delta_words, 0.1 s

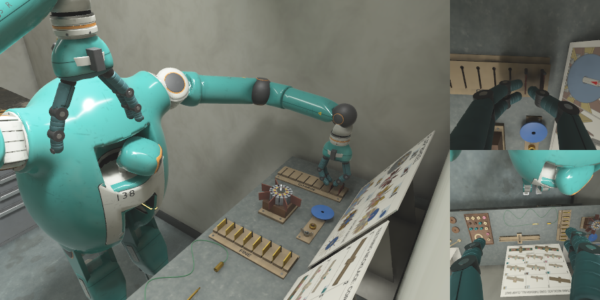R -217 224 493, 1 100 0, 61 -1 79, 126, tips 0 -75 146, 12 74 147, -12 74 147. L 341 611 879, 0 100 2, 78 1 -63, 8, tips 0 13 145, 12 -12 147, -12 -12 147. Base. Camera 660, -1 48 87, 100 2 0

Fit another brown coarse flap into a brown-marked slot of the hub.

R right 0 L down 8 open 1t500500500i500500500m500500500 B500500500
